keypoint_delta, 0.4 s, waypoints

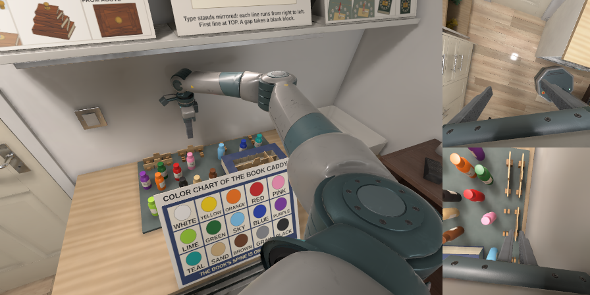R -141 558 709, -2 100 7, -28 -8 96, 13. L -654 364 -200, 0 100 0, 71 0 71, 128. Base. Head -45 42. Camera 695, 0 67 74, 100 0 0

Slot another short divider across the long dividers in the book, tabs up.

R494584505500500503496499502 L500500500 B500500500
